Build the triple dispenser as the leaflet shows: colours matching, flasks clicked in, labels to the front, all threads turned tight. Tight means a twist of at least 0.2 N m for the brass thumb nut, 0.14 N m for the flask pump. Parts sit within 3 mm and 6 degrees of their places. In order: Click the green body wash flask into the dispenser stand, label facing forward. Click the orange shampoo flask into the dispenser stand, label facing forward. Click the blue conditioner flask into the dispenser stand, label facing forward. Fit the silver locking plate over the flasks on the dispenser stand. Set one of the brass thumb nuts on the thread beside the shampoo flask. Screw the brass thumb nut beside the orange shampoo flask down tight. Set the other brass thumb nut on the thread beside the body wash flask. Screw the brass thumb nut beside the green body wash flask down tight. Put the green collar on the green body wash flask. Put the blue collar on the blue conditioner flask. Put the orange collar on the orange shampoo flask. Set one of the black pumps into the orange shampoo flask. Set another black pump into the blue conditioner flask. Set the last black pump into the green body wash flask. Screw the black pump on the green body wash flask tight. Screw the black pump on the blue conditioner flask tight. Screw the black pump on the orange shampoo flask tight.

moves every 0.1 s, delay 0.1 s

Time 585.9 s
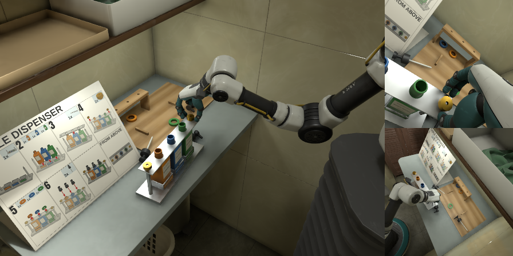C539 R501666470500600501415500552033t514523624i524571625m507571625r490540566l479539559e593651442

R500498499500498501500
hold
hold
Rt500508500i500491500m500491500
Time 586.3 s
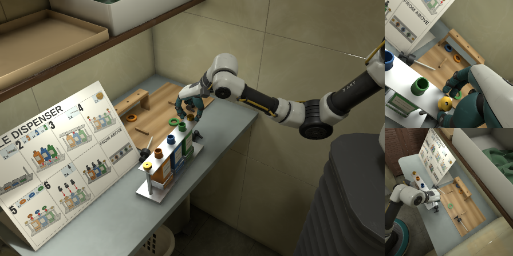C539 R501666470500600500410500543033t515523624i524571625m507571625r490540566l479539559e594650444

Rt500511500i500488500m500489500
Rt500508500i500492500m500492500
Rt501506498i499501499m499501499r500500499
Rt503522492i498494496m499495496r500500497l500501498
